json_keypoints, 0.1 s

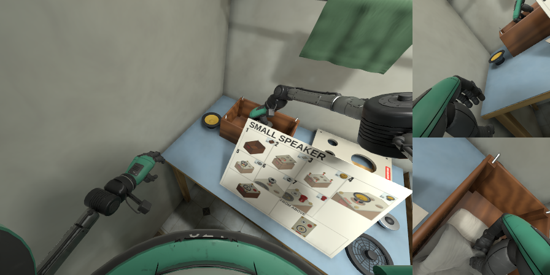R 584 -256 64, -16 -23 -96, 55 78 -28, 3, tips 16 25 124, 21 44 123, 6 42 123, -10 43 56, -22 42 51. L 362 179 85, 38 -14 -91, -85 33 -41, 46, tips 15 -17 124, 21 -77 125, 4 -77 125, -12 -78 122, -28 -80 109. Base. Head 0 50. Camera 90 -11 626, 62 1 -79, 0 -100 -1
{"right": {"points": [603.0, -228.4, 178.7, 577.4, -265.3, 66.9, 590.1, -247.3, 60.4], "thumb": [16.1, 25.0, 124.0], "index": [21.4, 44.0, 123.3], "middle": [5.8, 41.9, 122.7], "ring": [-9.7, 43.2, 55.7], "little": [-21.9, 41.9, 50.8]}, "left": {"points": [316.3, 195.6, 194.9, 334.5, 189.5, 72.0, 390.3, 168.0, 98.8], "thumb": [15.1, -16.6, 124.3], "index": [20.8, -76.9, 125.3], "middle": [4.0, -77.2, 125.4], "ring": [-12.3, -77.6, 121.5], "little": [-27.6, -79.6, 109.1]}, "base": [0.0, 0.0, 0.000], "head": [-0.002, 0.872]}

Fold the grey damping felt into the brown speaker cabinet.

{"right": {"points": [603.1, -228.4, 173.8, 579.9, -261.6, 60.4, 591.0, -245.8, 55.3], "thumb": [17.8, 53.4, 114.8], "index": [18.9, 33.3, 117.7], "middle": [4.1, 33.7, 117.6], "ring": [-9.8, 43.5, 55.5], "little": [-21.3, 41.1, 51.6]}, "left": {"points": [316.3, 195.7, 194.9, 334.6, 189.5, 72.0, 390.1, 168.0, 98.7], "thumb": [15.1, -16.5, 124.4], "index": [21.0, -77.3, 125.5], "middle": [4.1, -77.4, 125.3], "ring": [-12.3, -77.1, 121.2], "little": [-27.2, -79.4, 109.6]}, "base": [-0.2, -0.1, 0.000]}
